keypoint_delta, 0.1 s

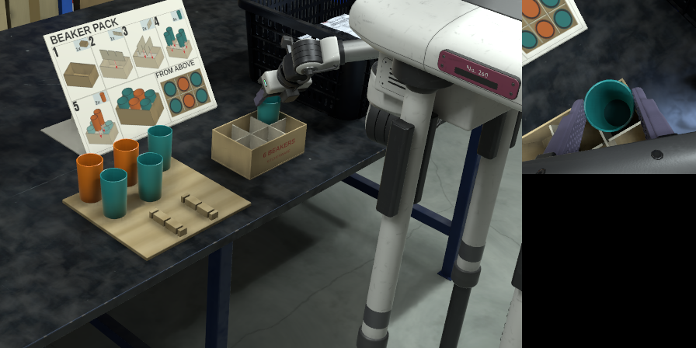R 80 938 1883, -31 76 57, 88 1 47, 53. Camera 1842, 3 52 85, 100 -6 0

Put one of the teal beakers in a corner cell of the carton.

R500518500504500502496499498
